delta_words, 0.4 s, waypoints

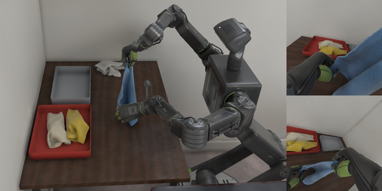R -15 830 1453, -1 100 0, -81 -1 59, 0, tips 16 48 121, 23 59 125, 4 58 124, -13 54 122, -28 55 109. L -40 1026 1378, -28 66 70, 93 0 37, 0, tips 18 -45 122, 26 -57 125, 4 -53 123, -12 -52 122, -28 -53 109. Base. Camera 1935, 3 56 83, 100 -6 0

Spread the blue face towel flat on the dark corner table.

R left 5 down 5 away 2 tipnear 1 ccw 3 tipleft 1t503523487i497482493m500492497r500501500l500500500 L left 12 up 18 near 33 tipnear 6 cw 8 tipright 2t501474485i494519492m501503498r500500500l500499500 B500500500
